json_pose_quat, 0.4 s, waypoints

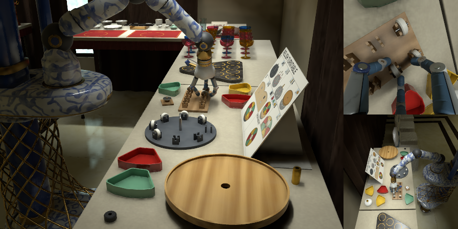R 585 262 36, -1 34 -94, 87 47 16, 50, tips 0 -33 146, 28 17 147, -28 17 147. Base. Camera 714 -1252 574, -17 90 -39, 98 17 -2
{"arm": {"position": [0.585, 0.262, 0.036], "rotation": [0.088, -0.494, -0.852, -0.147], "gripper": 0.050, "thumb": [0.000, -0.033, 0.146], "index": [0.028, 0.017, 0.147], "middle": [-0.028, 0.017, 0.147]}, "base": [0.000, 0.000, 0.000]}

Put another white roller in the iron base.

{"arm": {"rotation": [0.087, -0.494, -0.852, -0.147], "gripper": 0.038, "thumb": [0.000, -0.026, 0.146], "index": [0.024, 0.014, 0.147], "middle": [-0.023, 0.014, 0.147]}}
